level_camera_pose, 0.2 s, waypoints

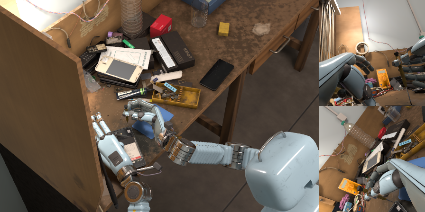R -99 1286 973, -100 0 7, 7 26 96, 5, tips 18 76 127, 24 94 125, 7 100 128, -11 108 123, -28 111 106. L -161 1323 919, -10 59 80, 60 68 -43, 108, tips 15 -30 126, 25 -155 128, 6 -155 127, -9 -63 72, -21 -61 62. Camera 2145, 0 79 61, 100 0 0
R475821493400500507507526596005t500500500i500500500m500500500r500500500l500500500 L460831480490559580560568457108t500500500i500500500m500500500r500500500l500500500

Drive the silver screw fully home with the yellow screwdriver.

R475822494400500507507526596000t501507498i499492497m501500500l500499500 L460831480489559580560568458108t499502500l501500500
